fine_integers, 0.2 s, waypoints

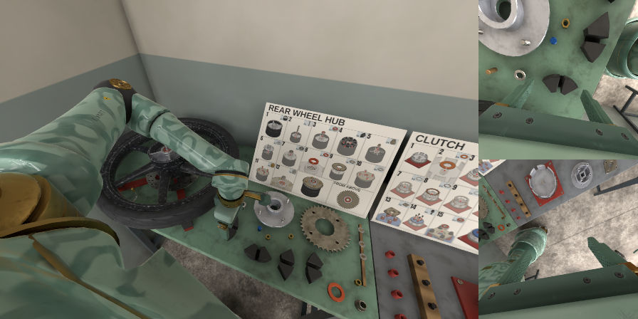R 314 -477 381, 1 0 -100, 0 -100 0, 110. L 333 209 57, -1 0 -100, -98 -21 1, 92. Base. Head 35 45. Camera 135 46 570, 58 41 -71, 57 -82 0
31358,-47654,38079,-31378,4,-163,11000,33330,20878,5670,24402,-19688,-86,9166,0,0,0,6096,7846

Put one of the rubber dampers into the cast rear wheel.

31338,-47646,38082,-31377,3,-160,11000,33057,20783,4934,24403,-19688,-82,9166,3,-9,0,6069,7856
